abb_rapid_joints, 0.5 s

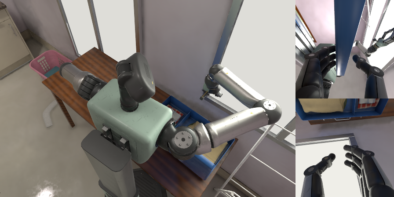R joints 104 42 -102 115 -73 -19 77, 589 -175 418, 47 2 -88, 8 99 7, 25, tips 0 -34 145, 23 6 145, 0 9 147, -23 4 144. L joints 33 67 -98 100 14 79 -60, 263 161 329, -17 -93 34, 98 -12 15, 42, tips 0 30 145, 23 -29 147, 0 -29 147, -23 -30 147. Torso joints 938. Base. Camera -304 -334 1452, 49 34 -80, 57 -82 0
T_ROB_R: MoveAbsJ [103.6,41.9,-102.5,114.7,-72.7,-18.6,77.1], vmax, fine, tool0;
T_ROB_R: g_MoveTo 25.5;
T_ROB_R: Set_thumb [0.0,-34.0,145.1];
T_ROB_R: Set_index [23.0,6.3,145.2];
T_ROB_R: Set_middle [0.0,9.2,146.7];
T_ROB_R: Set_ring [-23.0,4.3,144.4];
T_ROB_L: MoveAbsJ [33.0,67.2,-98.3,100.2,13.6,78.9,-59.8], vmax, fine, tool0;
T_ROB_L: g_MoveTo 41.6;
T_ROB_L: Set_thumb [0.0,30.1,145.3];
T_ROB_L: Set_index [23.0,-28.6,146.9];
T_ROB_L: Set_middle [0.0,-29.1,147.0];
T_ROB_L: Set_ring [-23.0,-29.8,147.3];
Set_torso [938.0];
Set_base [0.0,0.0,0.0];

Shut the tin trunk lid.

T_ROB_R: MoveAbsJ [103.5,42.0,-102.5,114.8,-72.7,-18.6,77.1], vmax, fine, tool0;
T_ROB_R: g_MoveTo 25.8;
T_ROB_R: Set_thumb [0.0,-34.0,144.3];
T_ROB_R: Set_index [23.0,7.1,145.7];
T_ROB_R: Set_middle [0.0,9.3,146.7];
T_ROB_R: Set_ring [-23.0,4.6,144.7];
T_ROB_L: MoveAbsJ [30.8,66.7,-94.3,99.6,14.1,78.7,-54.4], vmax, fine, tool0;
T_ROB_L: g_MoveTo 5.6;
T_ROB_L: Set_thumb [0.0,0.6,134.2];
T_ROB_L: Set_index [23.0,-10.2,141.8];
T_ROB_L: Set_middle [0.0,-10.4,142.0];
T_ROB_L: Set_ring [-23.0,-10.6,142.4];
Set_base [0.0,0.1,0.0];
